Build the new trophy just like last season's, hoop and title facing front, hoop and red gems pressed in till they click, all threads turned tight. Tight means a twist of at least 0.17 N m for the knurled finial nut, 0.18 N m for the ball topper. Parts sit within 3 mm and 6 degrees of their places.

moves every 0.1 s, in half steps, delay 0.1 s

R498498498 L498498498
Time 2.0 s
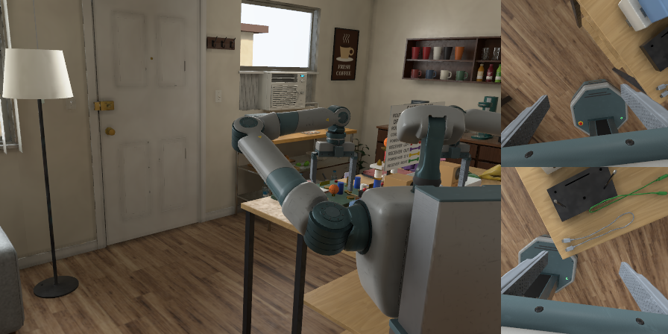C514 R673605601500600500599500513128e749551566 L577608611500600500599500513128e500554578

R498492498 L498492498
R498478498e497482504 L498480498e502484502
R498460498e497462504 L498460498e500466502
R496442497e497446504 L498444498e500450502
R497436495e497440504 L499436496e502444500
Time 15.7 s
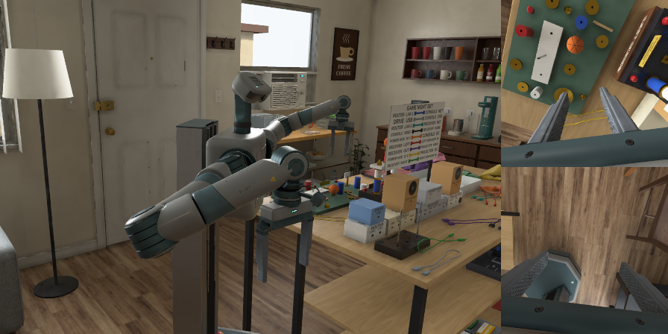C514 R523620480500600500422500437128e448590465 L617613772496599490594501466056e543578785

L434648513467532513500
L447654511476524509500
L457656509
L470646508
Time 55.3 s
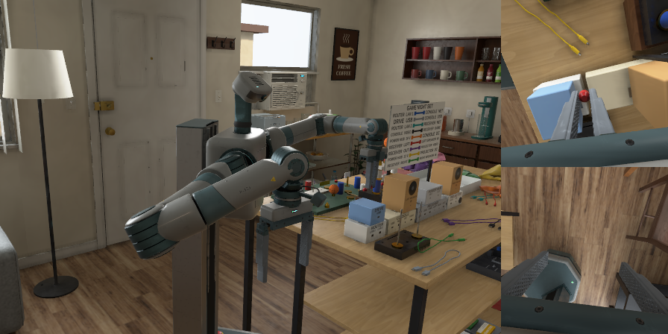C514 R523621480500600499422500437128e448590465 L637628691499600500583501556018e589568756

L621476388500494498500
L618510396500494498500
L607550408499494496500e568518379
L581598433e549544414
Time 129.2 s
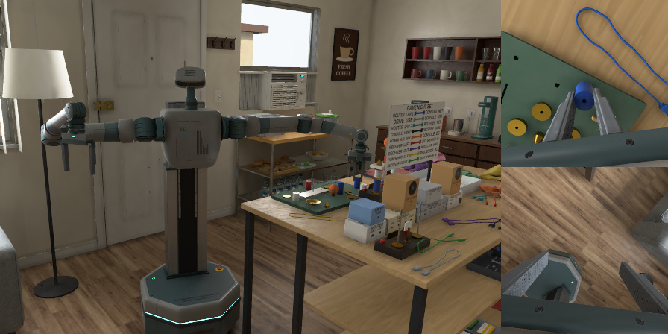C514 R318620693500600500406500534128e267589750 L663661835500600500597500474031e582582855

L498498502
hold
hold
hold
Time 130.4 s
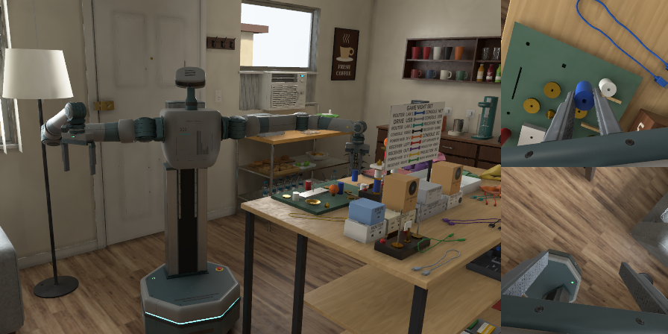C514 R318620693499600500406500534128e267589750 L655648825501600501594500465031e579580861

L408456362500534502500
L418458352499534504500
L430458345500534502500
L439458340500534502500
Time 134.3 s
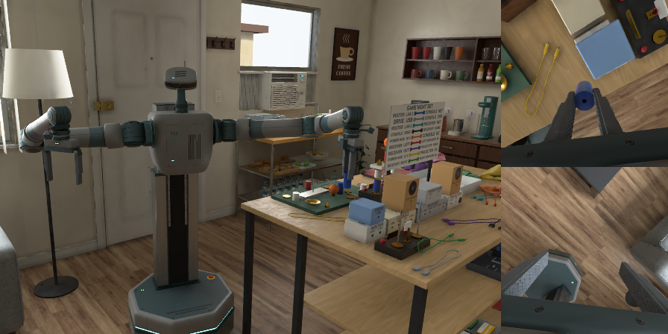C514 R317621654500600500404500527128e262589712 L608614676500600501532500405031e579571754

B532476513
B523483509
B512492504
B506498502
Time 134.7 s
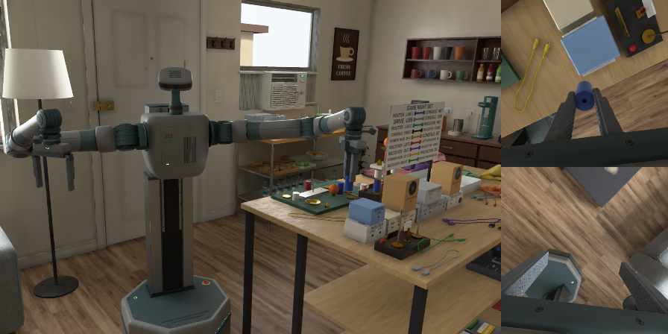C514 R317621635500600500403500524128e260589689 L607614667500600501536500407031e576571744

B510501503
B521501505
B531500507
B540500509
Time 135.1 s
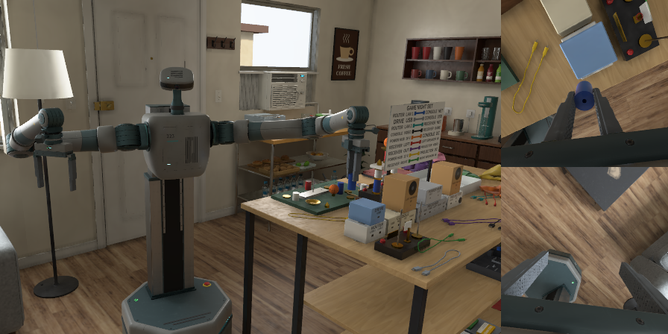C514 R320620632500600499403500523128e263589682 L610613667500600499536499407031e578571740

B548500511
B553500512
B556501513
B558501514
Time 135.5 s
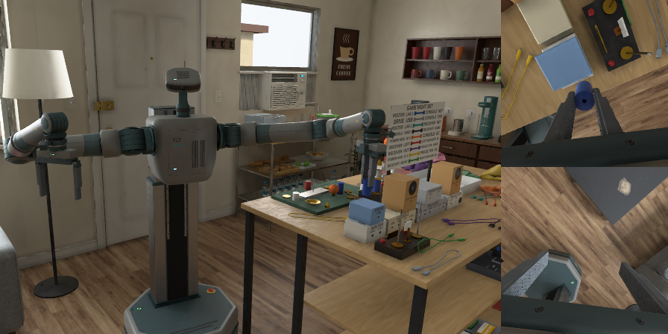C514 R335621606500600500402500519128e274589658 L624614652500600501540500408031e587571727

B559501514
B557501514
B554501513
B548501511
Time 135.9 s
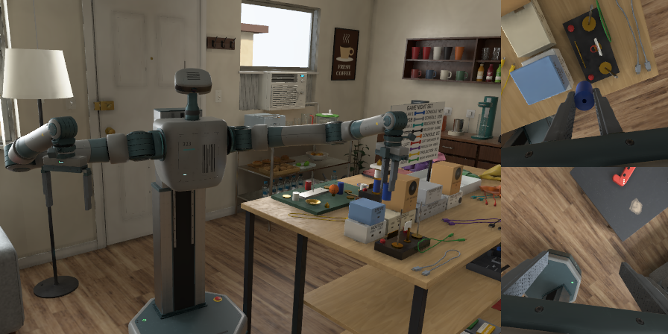C514 R354621580500600500401500515128e290589630 L640615638500600501544500410031e600571712

B541500510
B533500508
B524500506
B513500503
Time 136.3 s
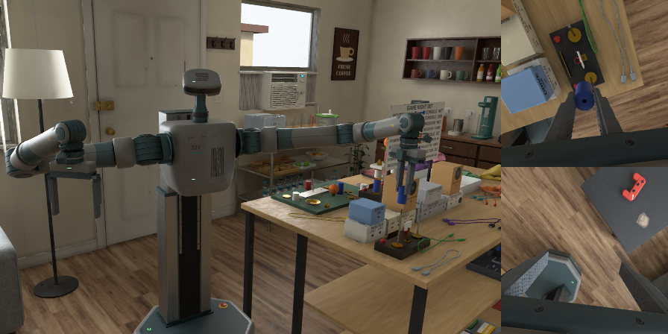C514 R366621564500600500401500512128e302589610 L651614630500600500546500411031e609571702

hold
hold
hold
hold
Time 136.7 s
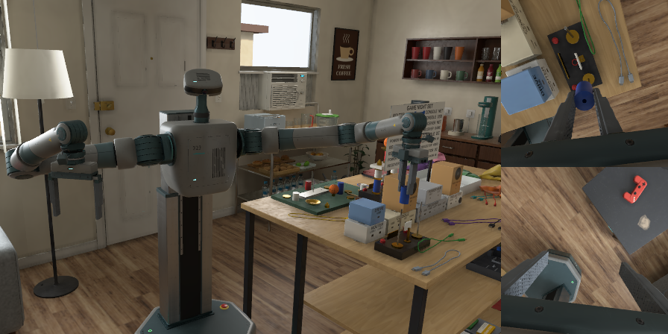C514 R367620562500600499401500512128e304589607 L651614629500600500546500411031e611571700

hold
hold
hold
hold
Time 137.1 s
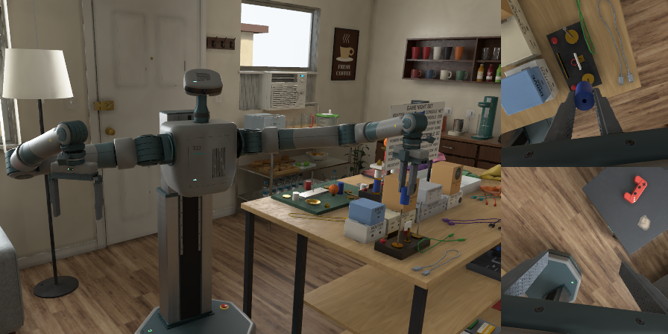C514 R367621562500600500401500512128e304589606 L652615628500600501546500411031e611571699

L495496503
hold
L496498501
L496498501
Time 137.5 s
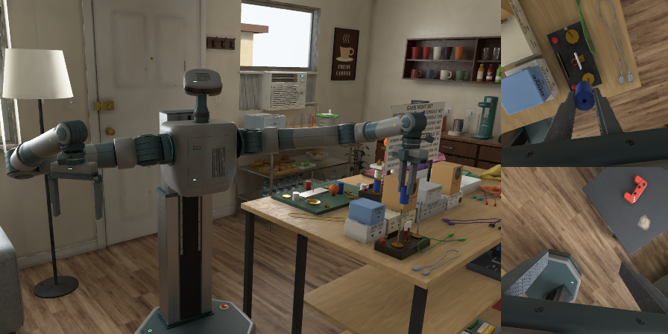C514 R367621562500600500401500512128e304589607 L651614629500600500546500411031e611571699

hold
hold
hold
L493502492
L487508483498500500500
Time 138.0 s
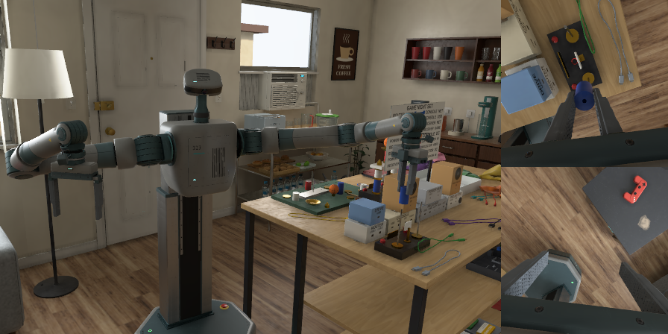C514 R367621562500600500401500512128e304589606 L651614629500600500546500411031e611571699

L484514476
L484518476
L489520483
L493524492
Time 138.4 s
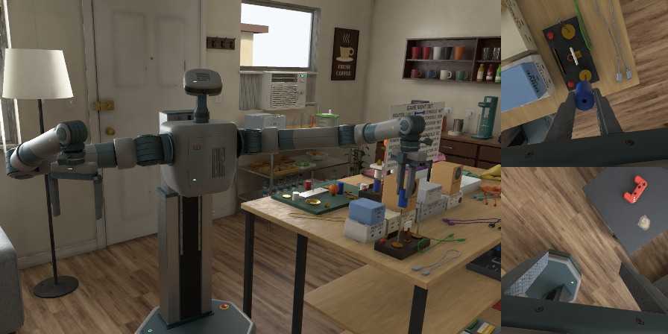C514 R367621562500600500401500512128e304589606 L649617625500600500547500411031e611572698

L496528499
L498530502500508502500
L500526502500540502500
L500522502500570500500
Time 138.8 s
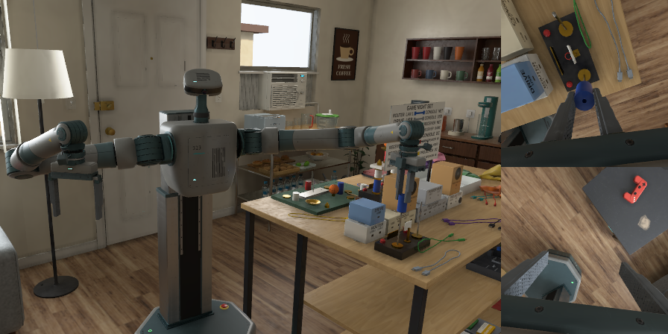C514 R367621562500600500401500512128e304589606 L648621624500600500544500410031e611574698

L500528502500566500500
L500540502
L500560502
L500580502
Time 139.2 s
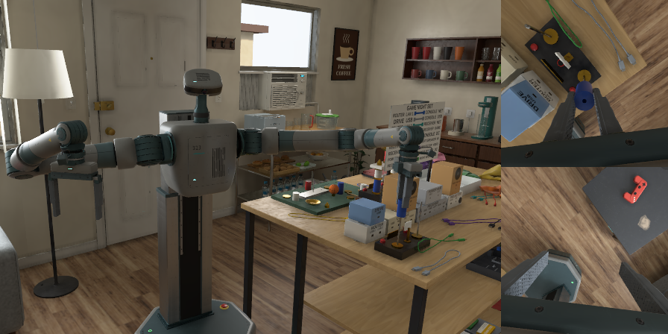C514 R367621562500600500401500512128e304589606 L648627624500600500515500401031e611577699

L498596502
L498602502
L500602502
L500596502
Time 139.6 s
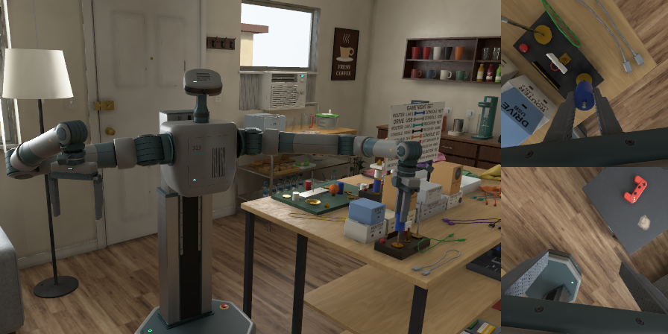C514 R367621562500600500401500512128e304589606 L648640624500600500513500401031e612583700

L500578502
L500556502
L500532502
hold
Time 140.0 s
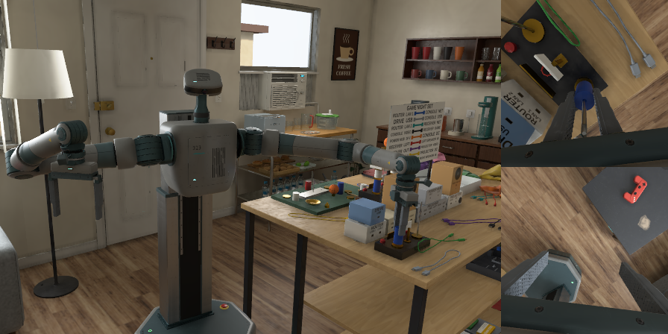C514 R367621562500600500401500512128e304589606 L648653624500600500513500401031e611589701

hold
hold
hold
L500500502500500500517
hold
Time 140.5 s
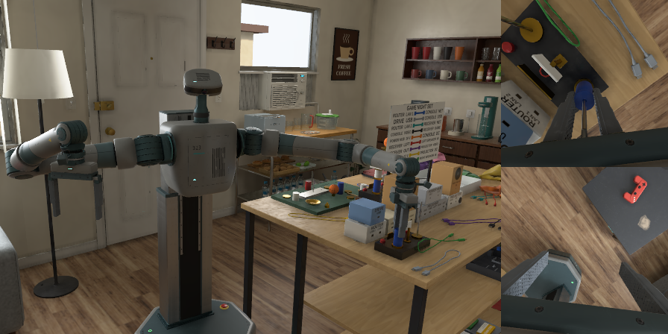C514 R367621562500600500401500512128e304589606 L648655624500600500513500401031e611590701

hold
hold
L497490504
L497478504
L500452502
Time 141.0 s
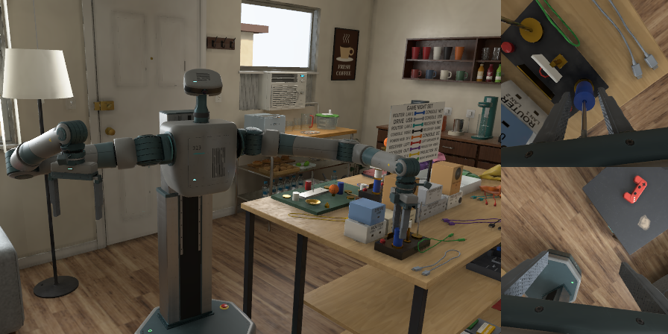C514 R367621562500600500401500512128e304589606 L648655624500600500513500401048e611590701

L500420502
L499386506
L495356513
L488350538500498500500e501436523
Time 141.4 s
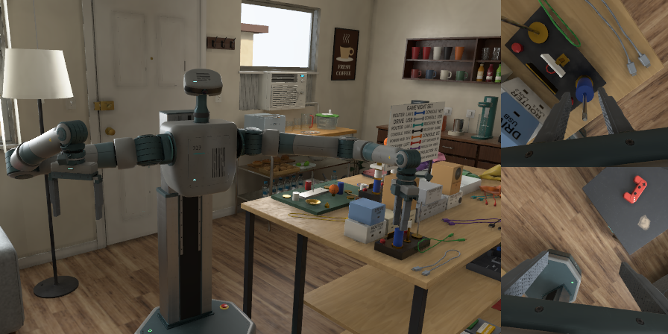C514 R367621562500600500401500512128e304589606 L648645624500600500513500401048e612585701

Re500496498 L479362573500492500500
L470398614500484500508
L464444646500478500500
L458480663500476502500
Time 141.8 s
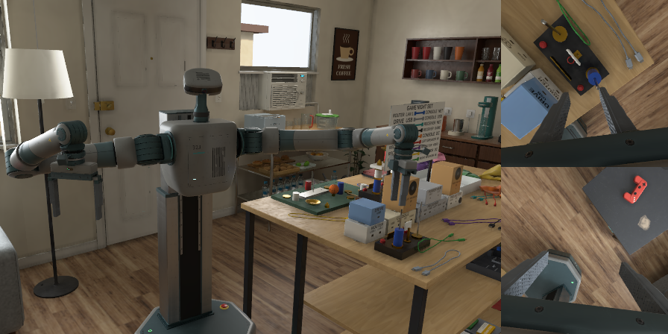C514 R367621562500600500401500512128e304588607 L646623633500600499517499401056e612577709

L454506670502474502500
L454518672502474502500
L452522674502474502500
L452524674502476502500
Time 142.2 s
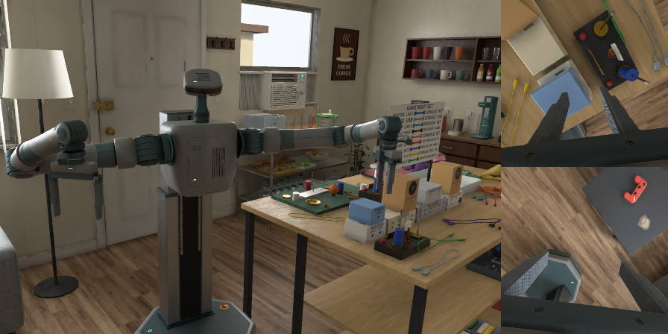C514 R367620562500600500401500512128e304588607 L639622659501600499530499405056e609579735

L452524674502476502500
L452526674502476502500
L452524674500474502500e413512653
L452524674500474502500e404516648
